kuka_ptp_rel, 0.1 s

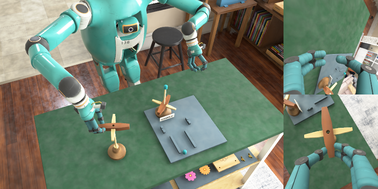R joints 79 82 -61 69 -71 78 -135, 563 -449 1013, 24 26 -93, 75 -66 1, 14, tips 0 -16 145, 12 16 146, -12 15 146. L joints 53 57 -42 123 -140 84 65, 510 190 918, 59 -5 -81, 81 1 59, 23, tips 0 21 130, 12 -19 131, -12 -19 131. Torso joints 471. Base. Camera 1143 -679 1864, -54 40 -74, 60 80 0

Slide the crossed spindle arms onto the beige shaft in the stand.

R: PTP_REL {A1 -0.26, A2 -0.03, A3 -0.02, A4 0.03, A5 0.01, A6 -0.27, A7 -0.09}
R: GRIP(0.0)
L: GRIP(23.0)
